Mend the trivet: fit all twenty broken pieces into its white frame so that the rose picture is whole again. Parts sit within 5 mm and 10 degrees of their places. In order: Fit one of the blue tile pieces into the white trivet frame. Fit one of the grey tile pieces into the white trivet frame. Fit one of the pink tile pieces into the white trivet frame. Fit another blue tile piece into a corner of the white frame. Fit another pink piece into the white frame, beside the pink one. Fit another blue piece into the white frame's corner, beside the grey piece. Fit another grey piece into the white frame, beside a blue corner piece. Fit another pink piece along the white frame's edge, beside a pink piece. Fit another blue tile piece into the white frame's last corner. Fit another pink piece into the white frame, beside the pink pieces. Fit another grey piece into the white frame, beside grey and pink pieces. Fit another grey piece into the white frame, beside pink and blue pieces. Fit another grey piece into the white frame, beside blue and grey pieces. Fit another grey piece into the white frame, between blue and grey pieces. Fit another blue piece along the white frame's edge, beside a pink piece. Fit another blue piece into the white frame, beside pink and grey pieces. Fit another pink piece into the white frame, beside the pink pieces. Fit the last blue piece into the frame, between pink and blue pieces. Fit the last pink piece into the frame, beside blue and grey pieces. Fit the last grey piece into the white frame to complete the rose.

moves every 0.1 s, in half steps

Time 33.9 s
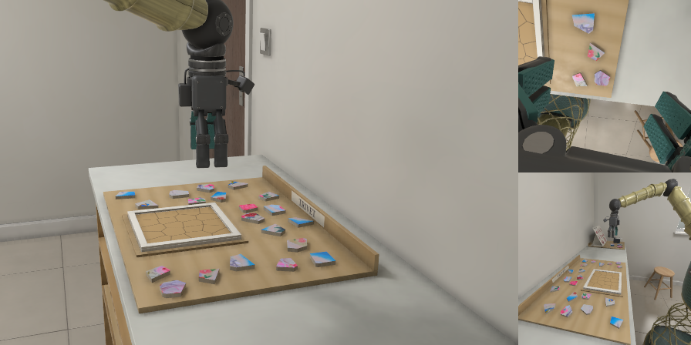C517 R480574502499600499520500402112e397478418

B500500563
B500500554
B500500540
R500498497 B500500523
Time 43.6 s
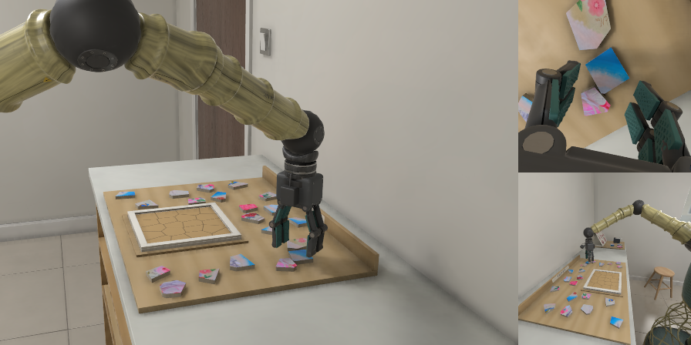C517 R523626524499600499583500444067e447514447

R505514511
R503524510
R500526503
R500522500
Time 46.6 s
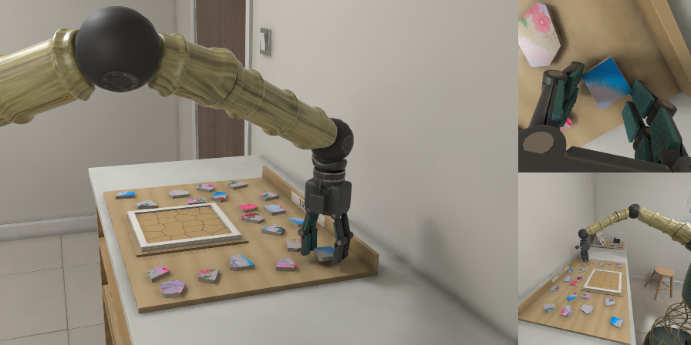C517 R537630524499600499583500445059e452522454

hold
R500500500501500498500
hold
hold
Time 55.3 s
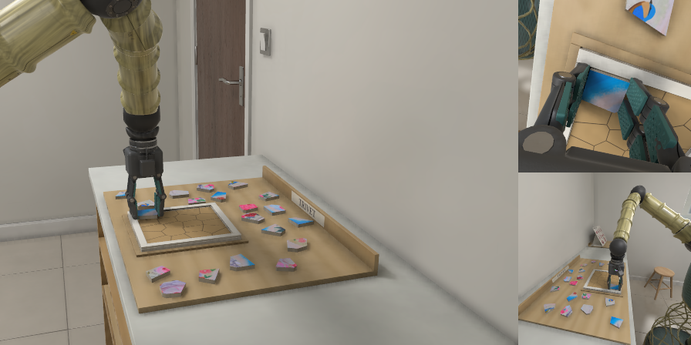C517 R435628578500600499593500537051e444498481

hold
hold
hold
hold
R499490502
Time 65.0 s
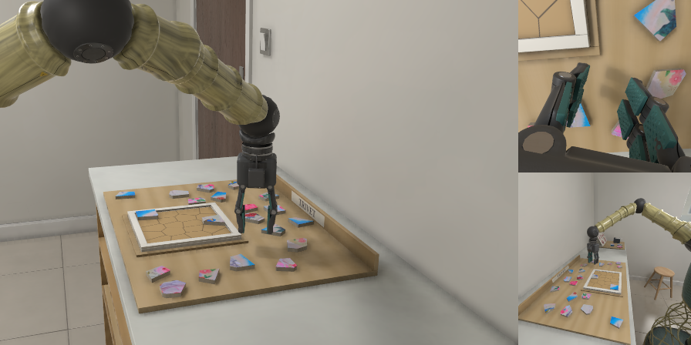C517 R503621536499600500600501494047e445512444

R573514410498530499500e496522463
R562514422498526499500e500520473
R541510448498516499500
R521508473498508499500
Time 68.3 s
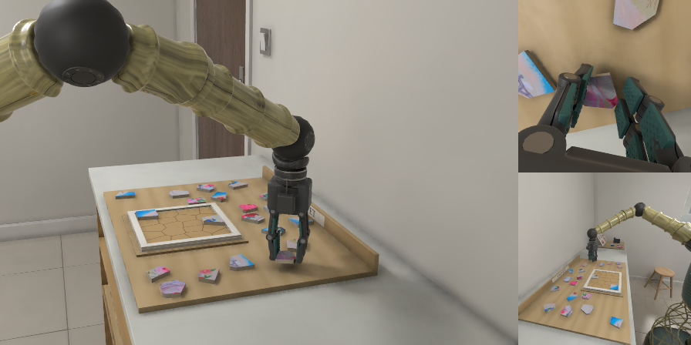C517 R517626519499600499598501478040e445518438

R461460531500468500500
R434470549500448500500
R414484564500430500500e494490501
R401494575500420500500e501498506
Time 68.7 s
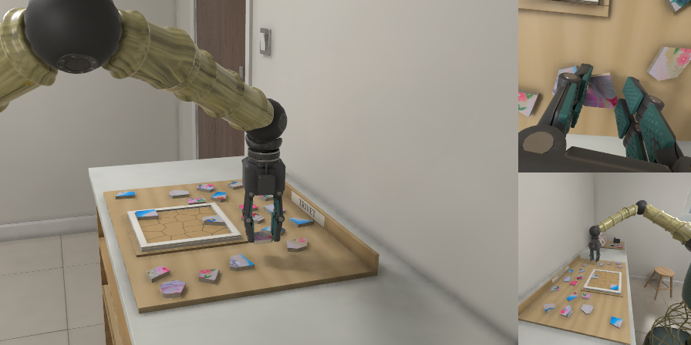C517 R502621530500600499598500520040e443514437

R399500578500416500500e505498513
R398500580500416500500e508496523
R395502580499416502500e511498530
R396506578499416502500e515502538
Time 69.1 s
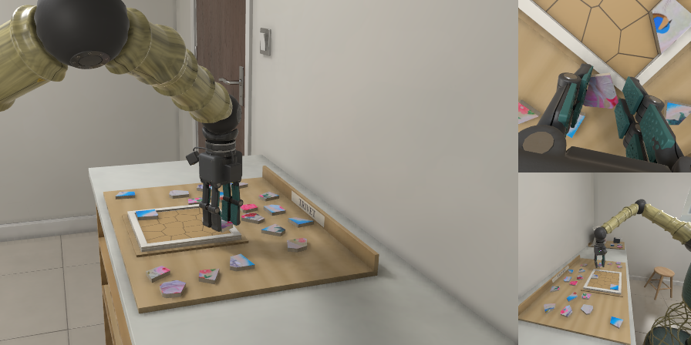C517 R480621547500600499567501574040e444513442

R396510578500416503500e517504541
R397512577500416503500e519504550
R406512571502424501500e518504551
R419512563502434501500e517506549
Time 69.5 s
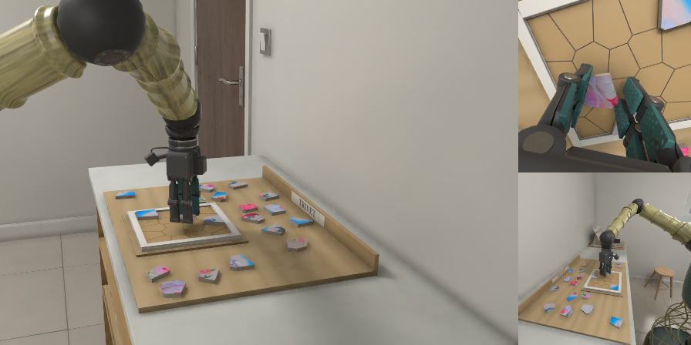C517 R459624562500600499515501599040e448513453

R446510543502456501500e513508534
R471508521500476503500
R489504509502490501500
hold
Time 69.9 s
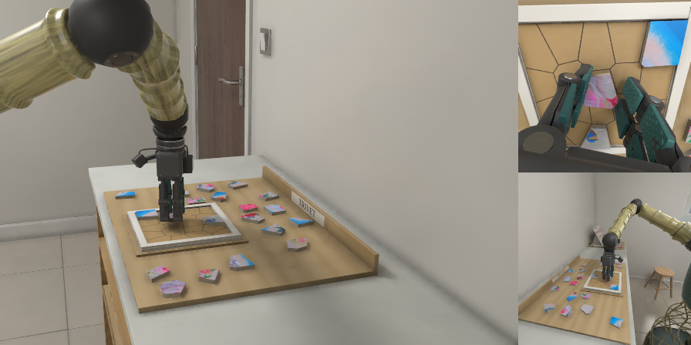C517 R453625566500600500498500600040e450514458

hold
hold
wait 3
R501500498
hold
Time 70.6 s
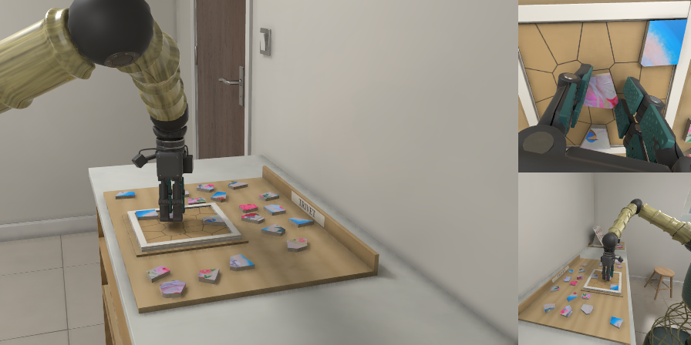C517 R453625566499600500498500600040e450514458

hold
hold
R499502502
R499508502497500500500
R499512502
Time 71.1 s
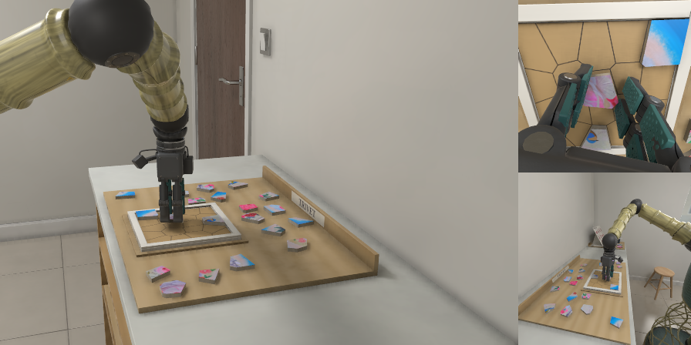C517 R453626566499600499498501600040e450514458

R499514502500500500500
R498510499
R498506499
R500504500
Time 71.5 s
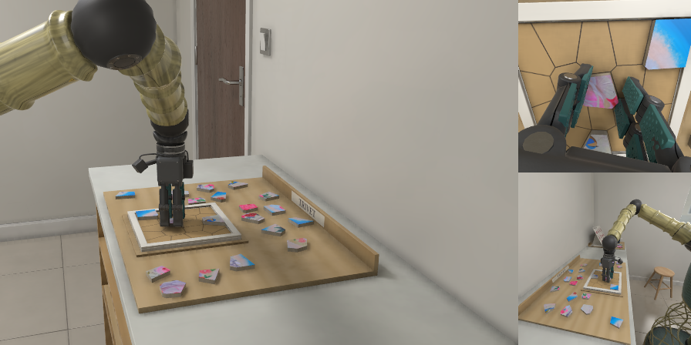C517 R453628566499600499498501600040e450515459

hold
hold
hold
R499498502500500500504
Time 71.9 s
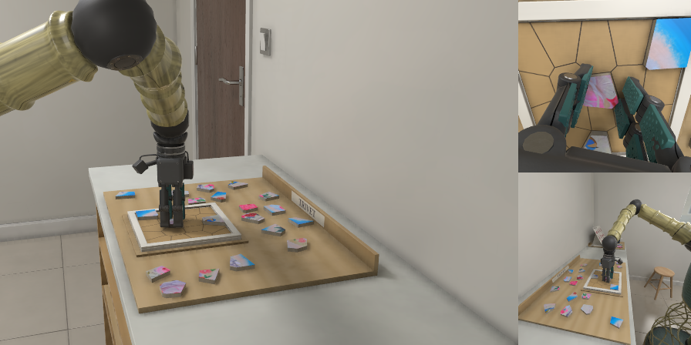C517 R453629566499600499498501600040e450515459

hold
hold
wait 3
R500492500
R499482502
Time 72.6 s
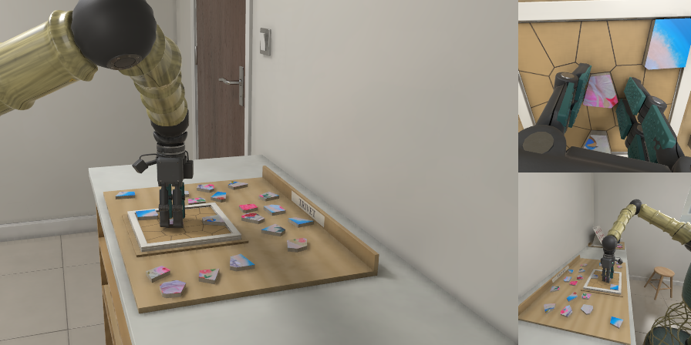C517 R453628566499600499498501600044e450515459

R495472507500506500500
R489466516500514500512e493482510
R471468541500534500500e494472540
R456478567500558500500e493462573
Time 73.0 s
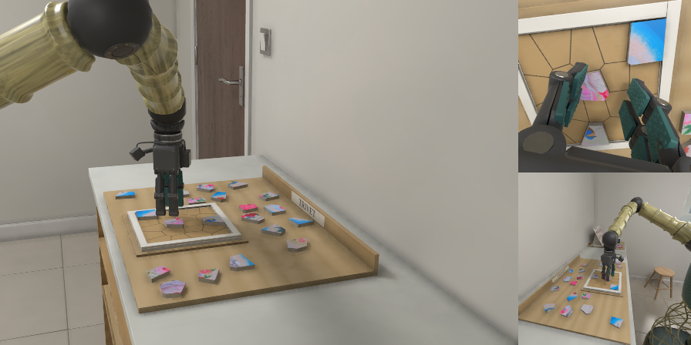C517 R450621570499600499511501599056e449510462

R442488589498574499500e490456605
R435496599498582499500e485456622
R432502601500586500500e478456629
R432506604502588501500e470458630
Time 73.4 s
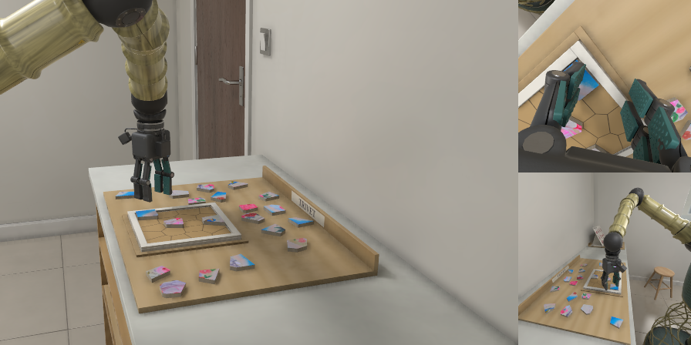C517 R437620590500600498564501577056e445501487

R430508607503592500500e461460636
R429512609501594498500e450464641
R433514602500588500500
R440516592502580501500
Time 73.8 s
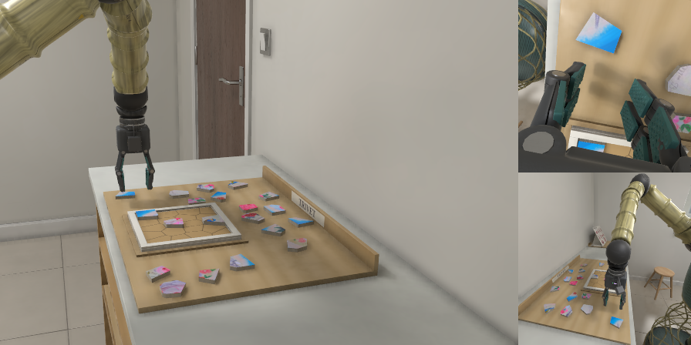C517 R421623612500600498598500520056e434493517

R456512567503558500500
R475508539503534500500e474494548
R490504518502514501500
R498502503502504501500
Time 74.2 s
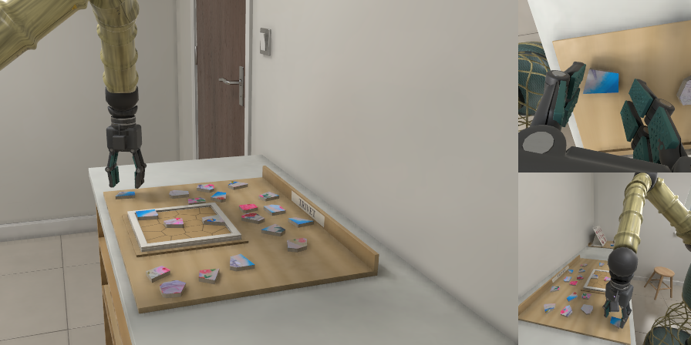C517 R415625622500600499600500490056e427491529

hold
hold
R500508500
R500518500
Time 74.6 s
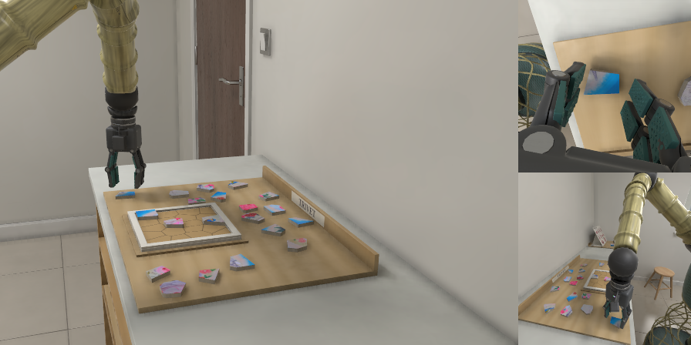C517 R415625622500600499600500490056e427491530

R500524500
R500526500
R500522500
R500514500
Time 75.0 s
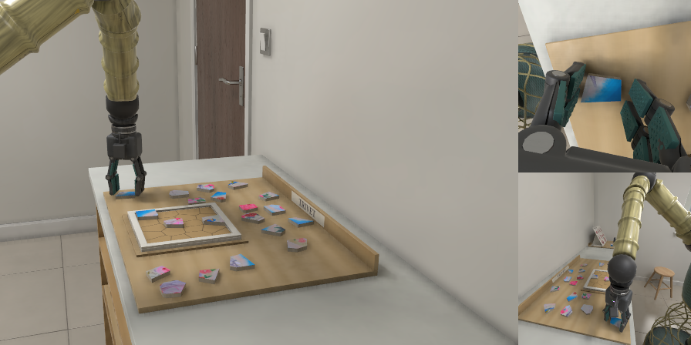C517 R415631622500600499600500490056e427493532

R500506500
hold
R500500500500500500489
hold
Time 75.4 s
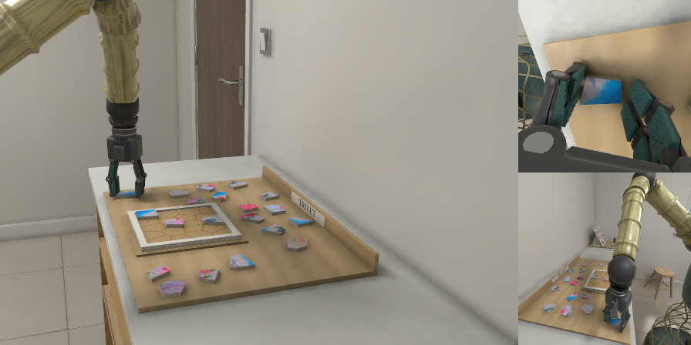C517 R415631622500600499600500490056e427493533

hold
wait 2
R498500499500500500497
hold
hold
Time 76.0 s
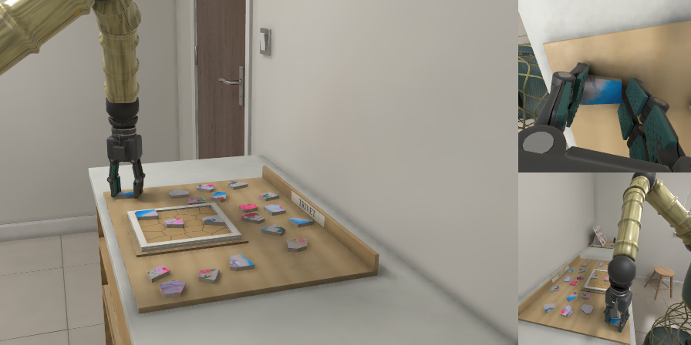C517 R415631622500600499600500490048e427493533

hold
R500490500
R500478500e502494487
R505464496500496500500e504492476
R516458492500486500500e510492465
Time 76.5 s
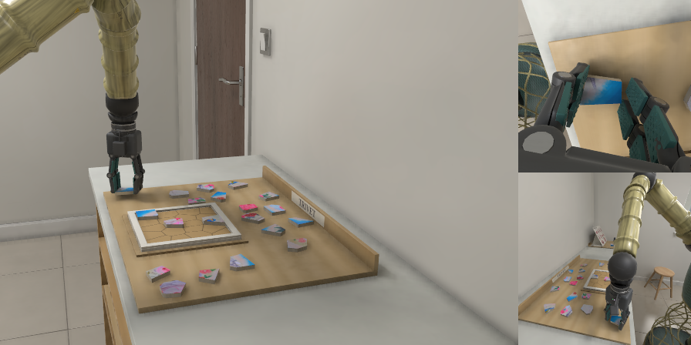C517 R415627622500600499600500491048e428492530

R541462477500466500500e530506443
R566472461500444500500e552526422
R588486447499426502500e564544408
R597496441499416502500e565554404
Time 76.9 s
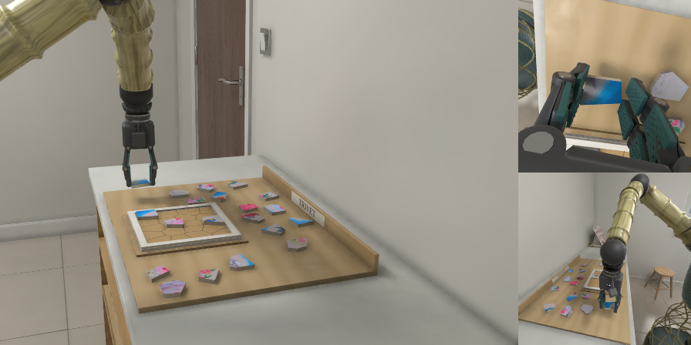C517 R428621614500600499596501529048e437496515

R600502441500412500500e559560405
R602504442501410498500e551560406
R600508441500412500500e544560413
R597510441498414499500e536556420
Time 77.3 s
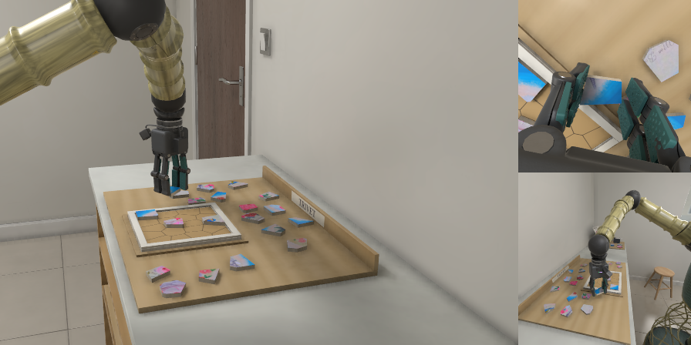C517 R450622602499600499558501581048e449510495

R592510445498418499500e529552430
R587512449500424500500e522548437
R568510459500440500500e515536454
R539508476501464498500e508522474
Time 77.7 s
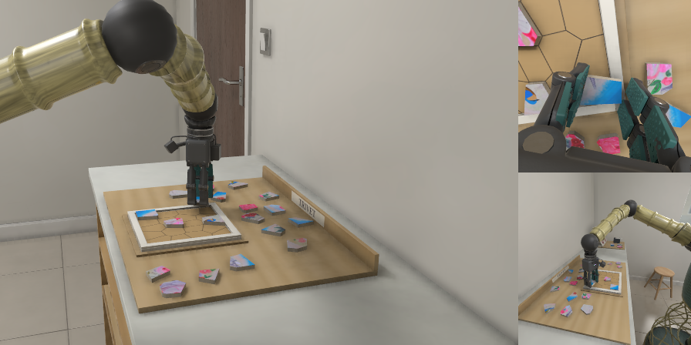C517 R468625591499600499508501600048e455520481

R515502493500484497500
R503502500
hold
R500500500500500500500
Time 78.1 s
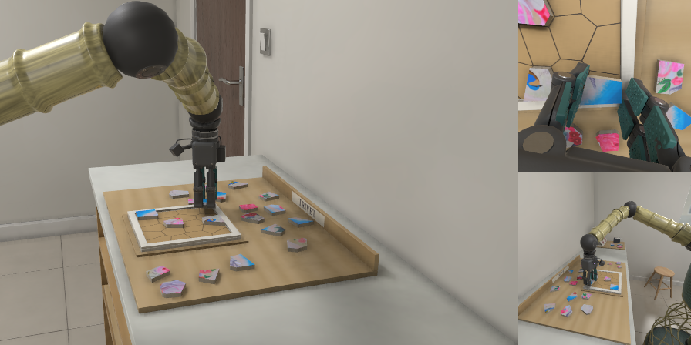C517 R470625590500600499501501600048e455521480

hold
hold
hold
R499502502
R499506502
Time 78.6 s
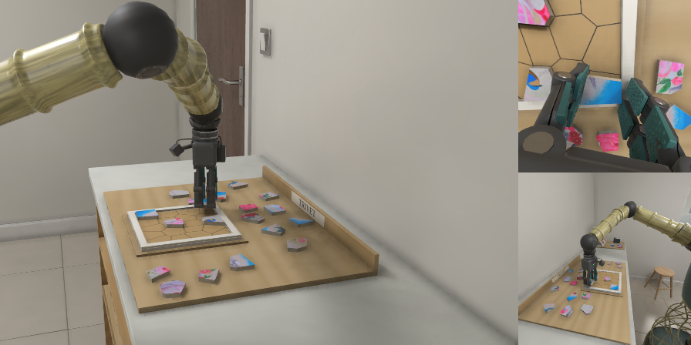C517 R470625590500600499500501600048e455521480

R499512502
R499514502
R500510500
R500506500
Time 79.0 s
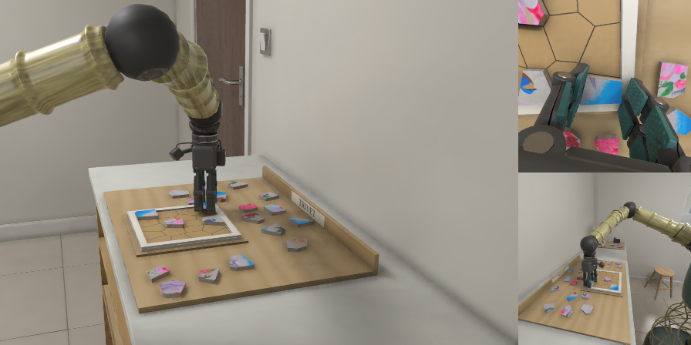C517 R470628590500600499500501600048e456522481

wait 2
R500500500
hold
R500500500500500500504
hold
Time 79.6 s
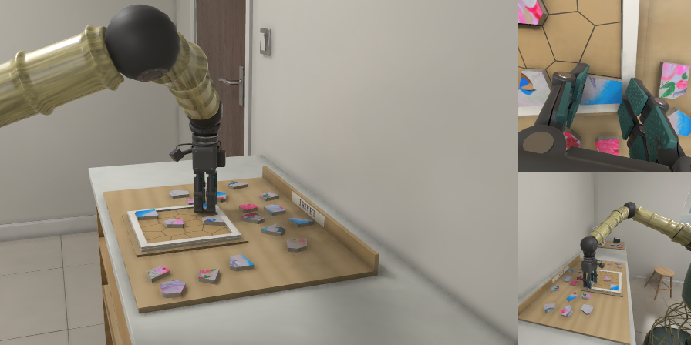C517 R470629590500600499500501600050e456522481

hold
hold
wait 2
R498492499
R499482502
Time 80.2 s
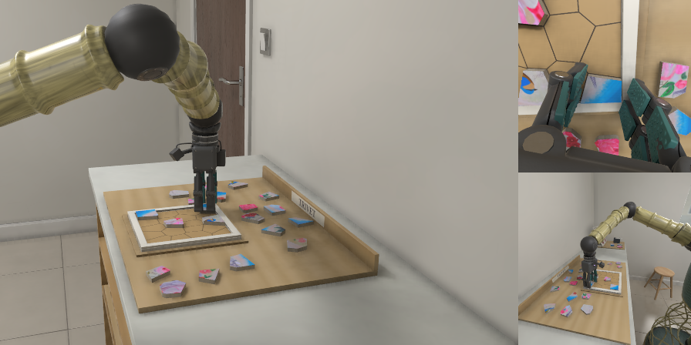C517 R470627590500600499500501600052e456522481

R498472506500502500500
R497468518500504500500e496490509
R497470547500512500500e496492537
R495478577500520500500e497494571
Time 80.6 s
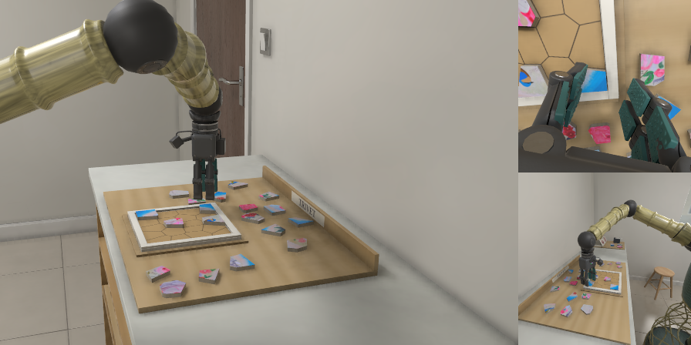C517 R470622595499600499505501600052e455520484

R494492603500526500500e495500597
R492502616500530500500e493508610
R492510619500532500500e489514620
R492514619501532498500e484518616
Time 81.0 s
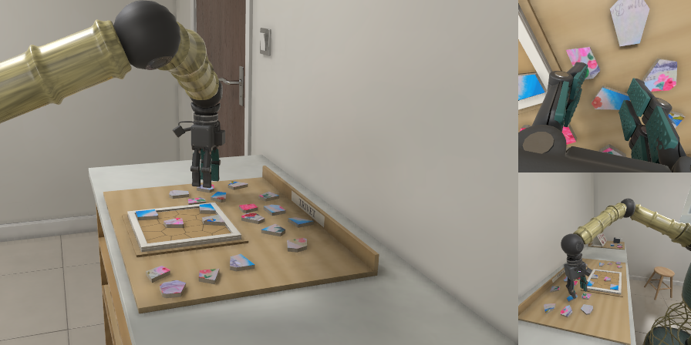C517 R468622621499600498529502596052e453521507

R494516613501530498500e481522607
R494516596501526498500e482524592
R497510564501518498500
R497508535501510498500
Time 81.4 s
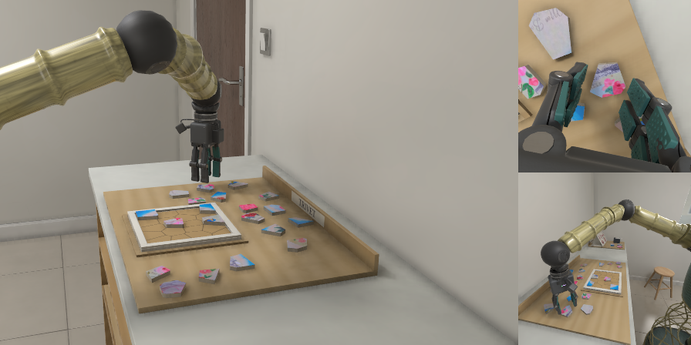C517 R466625639499600498544502590052e449526527

hold
R500502503
hold
hold
R500506500502500501500
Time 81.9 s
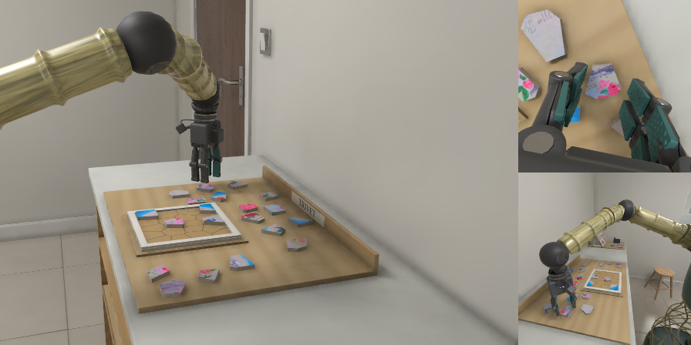C517 R466625640500600499545501589052e448526529

R500514500
R500524500
R500526500
R500522500
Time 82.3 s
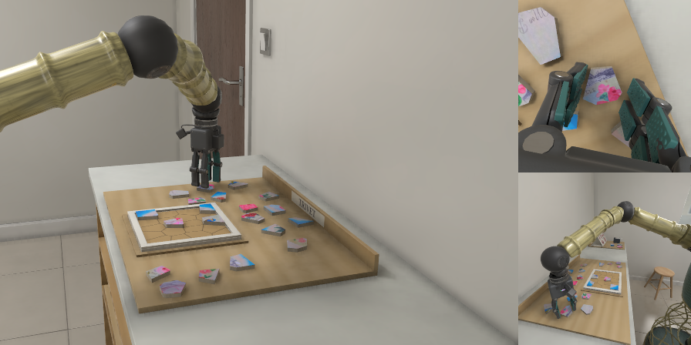C517 R466630640499600499545501589052e449528529

R500514500
hold
R497502500
R498500499500500500489
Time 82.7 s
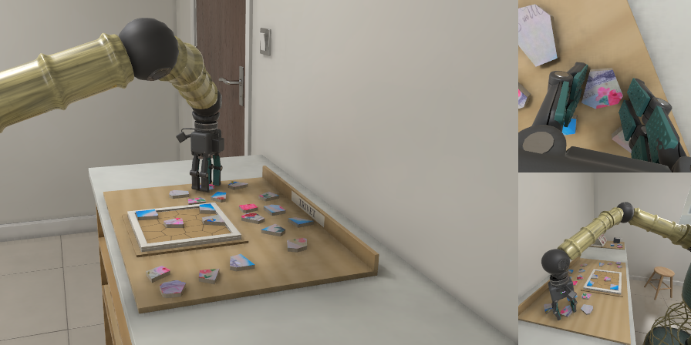C517 R466632640499600499545501589052e449529529

R500500500
hold
hold
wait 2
R500490500
